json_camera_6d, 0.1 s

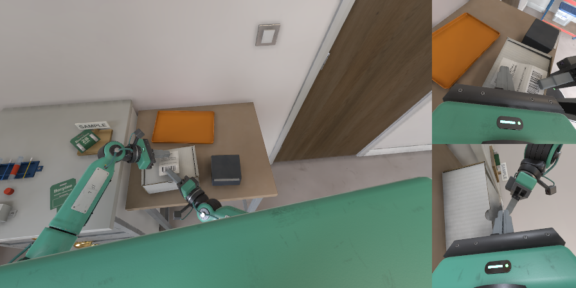R -175 110 785, -74 -57 36, 1 -54 -84, 1. L -201 41 831, 71 5 71, 44 76 -48, 0. Base. Head -11 57. Camera 837, 0 -54 -84
{"right": {"position": [-0.175, 0.110, 0.785], "rotation": [-0.678, 0.617, -0.401, 0.009, -0.538, -0.843], "gripper": 0.001}, "left": {"position": [-0.201, 0.041, 0.831], "rotation": [0.558, -0.649, -0.517, 0.435, 0.759, -0.484], "gripper": 0.000}, "base": [0.000, 0.000, 0.000], "head": [-0.201, 1.001]}

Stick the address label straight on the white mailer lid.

{"right": {"position": [-0.175, 0.109, 0.783], "rotation": [-0.677, 0.617, -0.400, 0.008, -0.538, -0.843], "gripper": 0.015}, "left": {"position": [-0.200, 0.042, 0.834], "rotation": [0.559, -0.649, -0.516, 0.436, 0.760, -0.482], "gripper": 0.000}, "base": [0.000, 0.000, 0.000], "head": [-0.200, 1.001]}
